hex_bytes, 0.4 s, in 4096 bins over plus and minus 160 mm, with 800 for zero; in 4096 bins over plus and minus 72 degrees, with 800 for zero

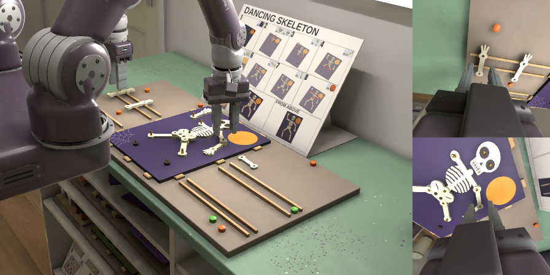R 55 545 1111, 1 100 0, 97 -1 26, 30. L -240 550 1402, 0 100 -1, 60 -1 -80, 36. Base. Camera 610, 1 46 89, 100 -2 0

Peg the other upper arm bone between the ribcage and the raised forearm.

4B090382680280668C9E68008047FE8008008009E8800800800
